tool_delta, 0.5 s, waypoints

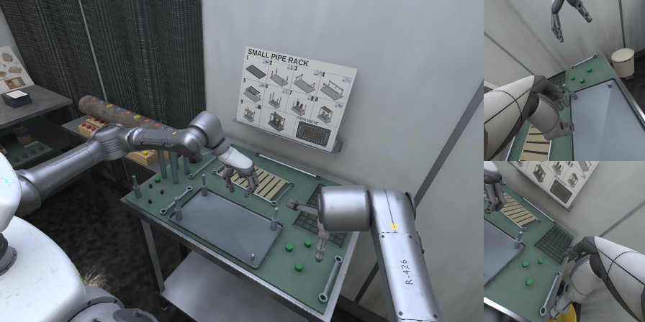R 225 540 424, 0 100 0, 52 0 86, 104, tips 9 -10 133, 25 112 135, 7 113 135, -11 113 131. L 18 598 641, 2 100 -2, -98 3 22, 33, tips 15 -26 134, 26 -75 135, 7 -76 135, -11 -44 71. Base. Camera 745, 3 60 80, 100 -4 0

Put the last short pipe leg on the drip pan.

R500500500 L487703499498501539500t500500500r500500500 B500500500
